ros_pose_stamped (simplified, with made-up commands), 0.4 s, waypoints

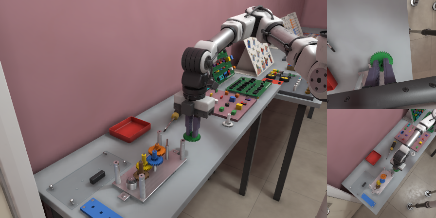R 494 240 873, -1 -1 -100, -95 -33 1, 11. Base. Camera 12 692 1275, 73 -52 -44, -58 -82 1
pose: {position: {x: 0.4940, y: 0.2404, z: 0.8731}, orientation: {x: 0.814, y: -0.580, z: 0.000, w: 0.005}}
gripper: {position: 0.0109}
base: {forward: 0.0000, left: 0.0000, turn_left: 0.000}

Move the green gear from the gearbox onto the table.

pose: {position: {x: 0.4934, y: 0.2408, z: 0.8202}, orientation: {x: 0.816, y: -0.578, z: 0.000, w: 0.004}}
gripper: {position: 0.0003}
base: {forward: -0.0007, left: 0.0000, turn_left: 0.000}
